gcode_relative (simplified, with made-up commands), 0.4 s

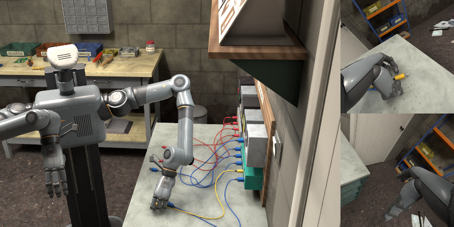R 502 -49 241, 0 0 -100, 100 0 0, 96, tips 17 -13 122, 29 106 123, 6 107 125, -18 107 121. L 450 294 0, -12 -17 -98, -89 45 3, 9, tips 17 -29 108, 26 -64 109, 6 -44 75, -13 -41 67. Base. Camera 1579 66 1002, -86 23 -45, 27 96 -3

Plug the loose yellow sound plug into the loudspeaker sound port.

T2 G91 G1 X0.1 Y-0.2 Z-1.4 A0.0 B0.0 C0.0 S9.1
